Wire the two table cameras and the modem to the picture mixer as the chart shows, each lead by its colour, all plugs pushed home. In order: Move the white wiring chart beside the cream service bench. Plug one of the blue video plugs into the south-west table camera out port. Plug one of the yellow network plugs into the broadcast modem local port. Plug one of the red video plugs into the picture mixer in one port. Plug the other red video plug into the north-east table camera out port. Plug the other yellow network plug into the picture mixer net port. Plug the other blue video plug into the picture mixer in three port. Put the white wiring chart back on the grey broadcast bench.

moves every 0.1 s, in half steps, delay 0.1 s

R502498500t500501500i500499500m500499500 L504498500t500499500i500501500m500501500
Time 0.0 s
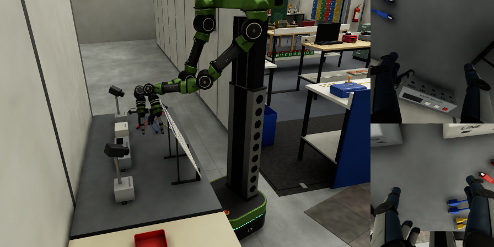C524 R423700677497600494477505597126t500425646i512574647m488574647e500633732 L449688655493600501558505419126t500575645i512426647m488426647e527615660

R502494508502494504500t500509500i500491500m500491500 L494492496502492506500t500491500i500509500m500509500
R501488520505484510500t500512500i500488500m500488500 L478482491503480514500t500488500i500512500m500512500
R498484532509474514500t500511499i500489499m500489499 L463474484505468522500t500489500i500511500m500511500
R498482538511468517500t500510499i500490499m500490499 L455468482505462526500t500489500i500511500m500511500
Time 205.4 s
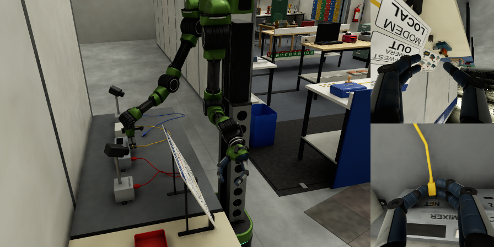C524 R413710637502600508525508403014t500484644i512514645m488515645e474624671 L539663479464558426590500456043t500531645i512470646m488470647e534639614

R516492505482506524500t500502499
R521492506482504524500
R519494507485504519500t500503499
R512496505490502514500m500499499
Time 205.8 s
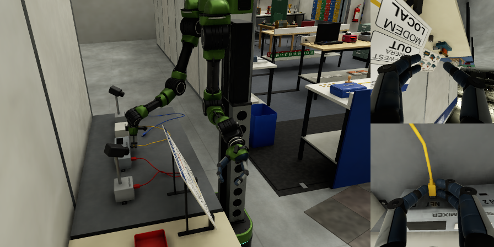C524 R415709637489599499522501402013t500485644i512514645m488515645e484631680 L539663480464558426590500456043t500531645i512470646m488470647e534639614

hold
hold
Rt500502499m500498499
hold
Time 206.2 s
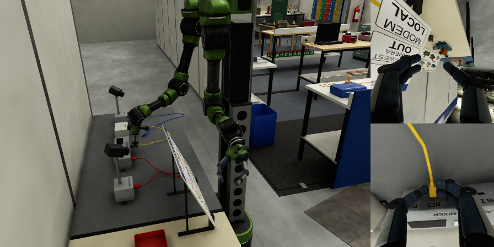C524 R415709637486599497522500402012t500485644i512514645m488515645e486632682 L539663480464558426590500456043t500531645i512470646m488470647e534639614

Rt500498501i500498501m500504502
Rt500497501
Ri500497501
Rt500498501i500496501
Ri500495500
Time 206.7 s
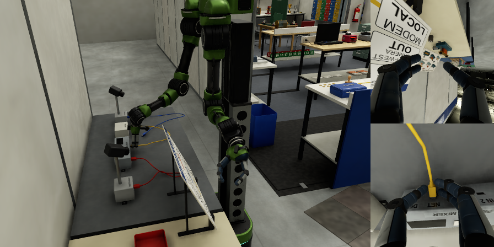C524 R415709637486599497522500402015t500483645i512512647m488518646e486632682 L539663480464558426590500456043t500531645i512470646m488470647e534639614

Ri500494500m500501500
Rt500501500i500498499m500499500
Rt500510497i500493497m500492498
Rt500515494i500489495m500488496
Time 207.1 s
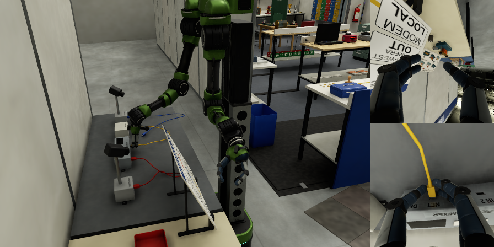C524 R415709637486599497522500402014t500482646i512508647m488518646e486632682 L539663479464558426590500456043t500531645i512470646m488470647e534639614

Rt500512495i500491496m500492497
Rt500512495i500489495m500494498
Rt500514494i500488494m500492497
Rt500516493i500486494m500490497
hold
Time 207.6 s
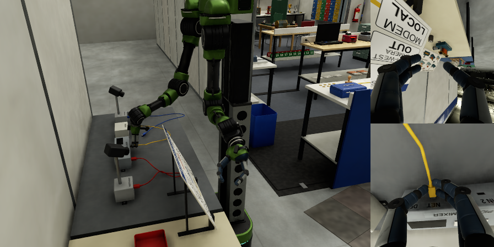C524 R415709637486599497521500402008t500485645i512507646m488513645e486632682 L539663480464558426590500456043t500531645i512470646m488470647e534639614

hold
R496498501
R489498499
R485498498
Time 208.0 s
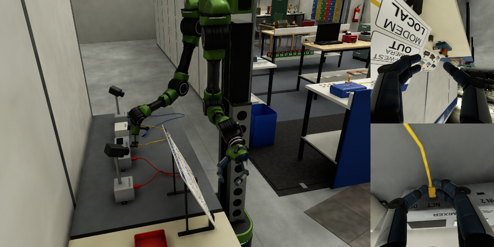C524 R415709637486599497522500402008t500485644i512507647m488512645e485632681 L539663480464558426590500456043t500531645i512470646m488470647e534639614

R480498498t500519491i500484492m500489495
R478498496t500521490i500482491m500487494
R475498495t500523488i500480490m500485493
R475498495
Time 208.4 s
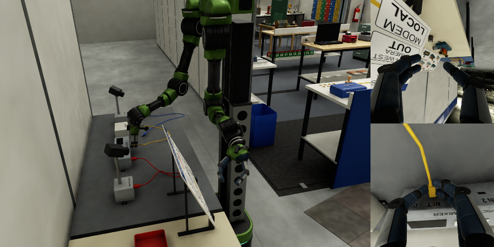C524 R415709637487599497522500402008t500485644i512507646m488512645e484631680 L540663480464557426590500456043t500531645i512470646m488470647e534639614

R478500496
R482498497
R485498498
R491498499
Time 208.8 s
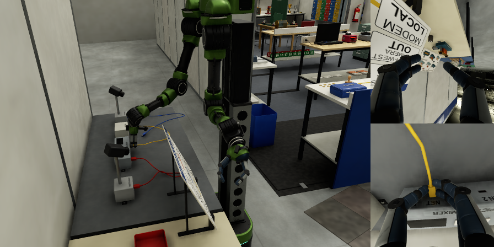C524 R414709637487599497522500402007t500486644i512507646m488512645e483631680 L540663480464557426590500456043t500531645i512470646m488470647e534639614

R496498501
R503498501
R508498504
R509498503
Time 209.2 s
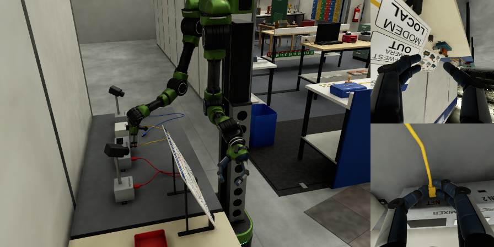C524 R414709637486599497521500402007t500486644i512507646m488512645e484632681 L539663480464558426590500456043t500531645i512470646m488470647e534639614

R508498504500500500500
hold
hold
hold
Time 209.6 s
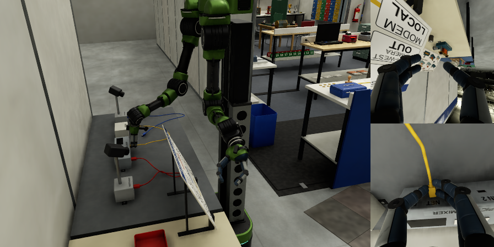C524 R414709637486599497521500402007t500486644i512507646m488512645e485632681 L539663479464558426590500456043t500531645i512470646m488470647e534639614

hold
Rt500520490i500483491m500487494
R505500503t500510496i500494496m500495498
Rt500499501i500507500m500503501
Rt500494501i500511500m500506501
Rt500494501i500511500m500506501
Rt500495501i500507500
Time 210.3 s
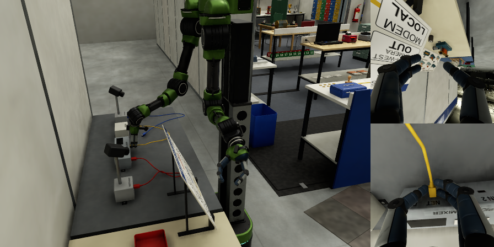C524 R414709637486599497521500402016t500482645i512515646m488516646e485632681 L539663480464558426590500456043t500531645i512470646m488470647e534639614

Rt500498501i500502501m500502501
Rt500500501
Rt500501500i500499500
Rm500499500
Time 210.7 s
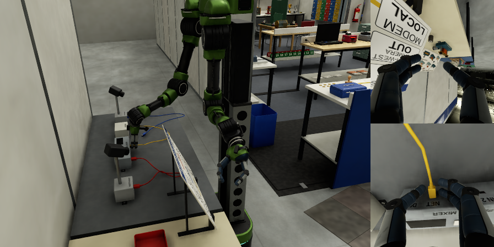C524 R414709637486599497521500402023t500479646i512519647m488520647e485632681 L539663479464558426590500456043t500531645i512470646m488470647e534639614

R501498502
R501496502
R501492502
R501486504
R506480505
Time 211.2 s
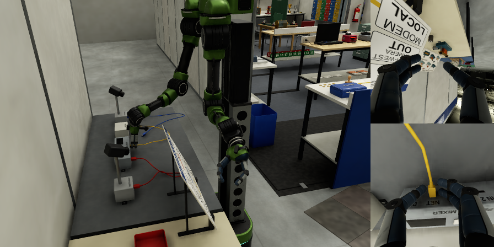C524 R414708637486599497521500402022t500480646i512518646m488519647e485632681 L539663479464558426590500456043t500531645i512470646m488470647e534639614

R509472503499500503500
R518466505498500507500
R528460508496500516500
R541456510495500525500
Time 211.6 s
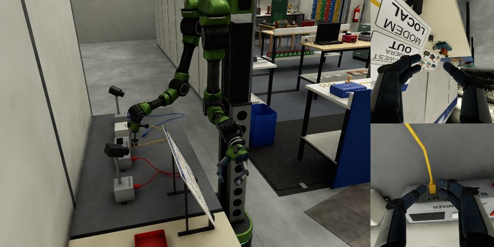C524 R416703637483598496521500402022t500480646i512518646m488519647e489634684 L539663479464558426590500456043t500531645i512470646m488470647e534639614

R552452513494500533500
R561448515491500538500
R565448515490500543500
R555456514492500536500
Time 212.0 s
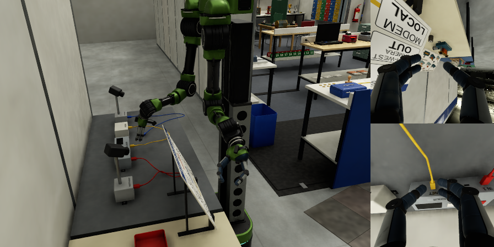C524 R425695639463593492522500402022t500480646i512518646m488519647e502638695 L539663480464558426590500456043t500531645i512470646m488470647e534639614

R535472510495500525500
R514486506497500511500
R505496503
hold
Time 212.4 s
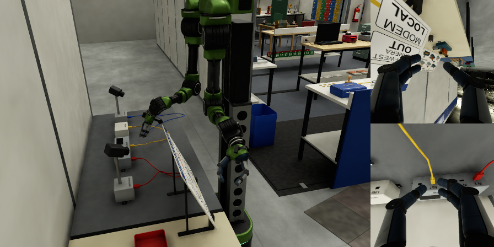C524 R429691640454588490522500402022t500480646i512518646m488519647e506639700 L539663480464558426590500456043t500531645i512470646m488470647e534639614

hold
R499508525506488494500t500496500i500504500m500504500
R494514550514476490500t500489500i500512500m500511500
R492520569519464486500i500511500
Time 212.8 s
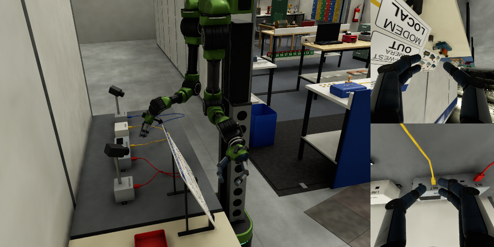C524 R428692643457590490527502404030t500476646i512523647m488523647e507640702 L539663479464558426590500456043t500531645i512470646m488470647e534639614

R490520576518460484500
R491522580518460484500
R491522578518460484500
R491522578516458485500
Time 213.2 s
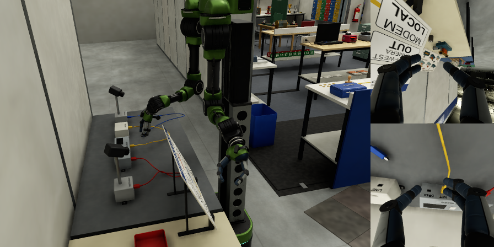C524 R427696655468594491548508413044t500469646i512530647m488530647e512640708 L539663480464558426590500456043t500531645i512470646m488470647e534639614

R491522578516458483500
R490520576514458483500
R490522576514458483500
R491522578512458484500
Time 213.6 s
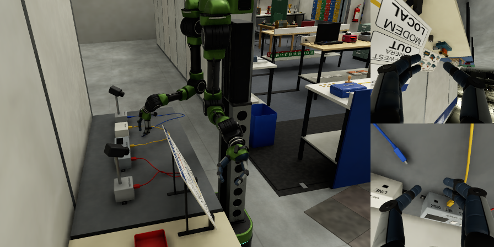C524 R425700668480598492569508428044t500469646i512530647m488530647e516640712 L539663480464558426590500456043t500531645i512470646m488470647e534639614

R491522578509456482500
R491522578507456483500
R490522576507458483500
R492518563507466487500
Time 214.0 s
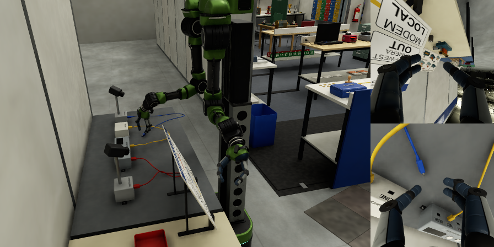C524 R424704681493600494585503447044t500469646i512530647m488530647e520639712 L539663480464558426590500456043t500531645i512470646m488470647e534639614

R493512546505474490500
R496506528503484495500
hold
hold
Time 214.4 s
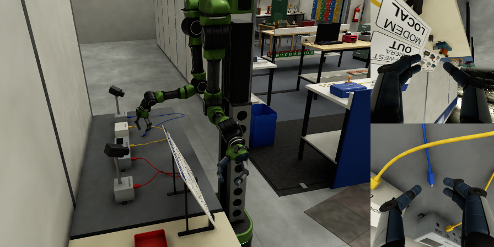C524 R423706686498600495591500458044t500469646i512530647m488530647e520639711 L539663480464558426590500456043t500531645i512470646m488470647e534639614

hold
hold
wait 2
R497504505495502485500t500509500i500492500m500491500
R494506508489502470500t500512500i500488500m500487500
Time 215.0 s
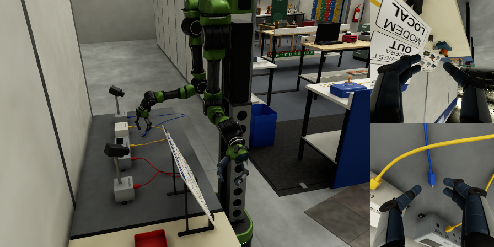C524 R423706687499600495591498458040t500471646i512529647m488528647e520639711 L539663480464558426590500456043t500531645i512470646m488470647e534639614

R490508509484504461500t500512500i500488500m500488500
R490508509483502457500t500506500i500495500m500494500
R490508509482502455500t500501500i500498500
R491508511482502455500t500505498i500496499m500495498
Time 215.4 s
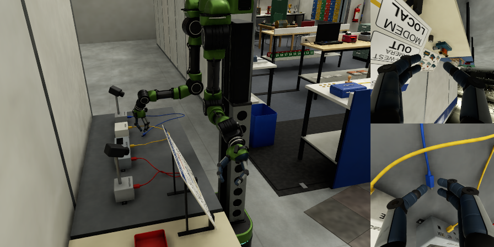C524 R421708688522596485587474458019t500482646i512519647m488517647e508640707 L539663480464558426590500456043t500531645i512470646m488470647e534639614

R491508511483504457500t500502500i500497500m500498500
R492510509484504463500t500504499i500498499m500497499
R494514508489502470500t500507497i500495498m500495498
R497518505492502480500t500499500i500500501m500501500
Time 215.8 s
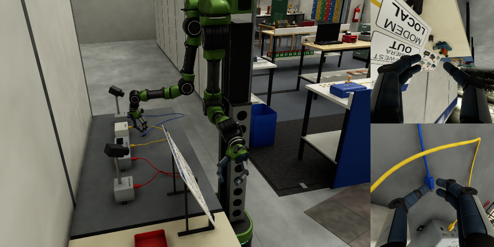C524 R420709689543587477577451459010t500487644i512515645m488513646e495638706 L539663480464558426590500456043t500531645i512470646m488470647e534639614

R499522504496500489500i500501501
R503524501
R503520501500500500500t500498501
R503516501501500502500
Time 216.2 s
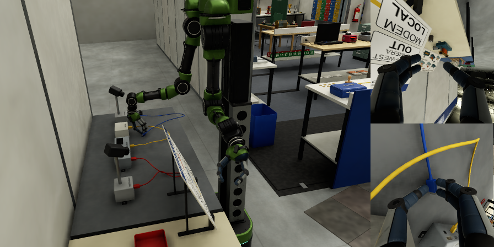C524 R420713689547585475575447460015t500484645i512516646m488515646e491638706 L539663480464558426590500456043t500531645i512470646m488470647e534639614

R504510499504500507500
R508506498505500511500
R511506495510500520500
R513506494513500527500i500498500
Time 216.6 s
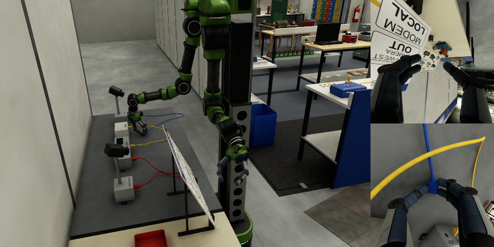C524 R421714689542588477577452459017t500483645i512517647m488517647e494638706 L539663480464558426590500456043t500531645i512470646m488470647e534639614

R515508495517500535500m500498500
R515508495519500540500
R513508496517502543500i500495499m500496499
R513510496516502545500m500495499
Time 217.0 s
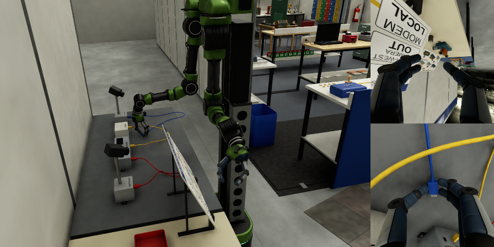C524 R423715688523596486585473455018t500484645i512519647m488519647e507640707 L539663480464558426590500456043t500531645i512470646m488470647e534639614

R513512496514502546500i500494498m500494499
R514514498511502543500m500494499
R510512499508500531500i500493499m500493499
Ri500493498m500494498
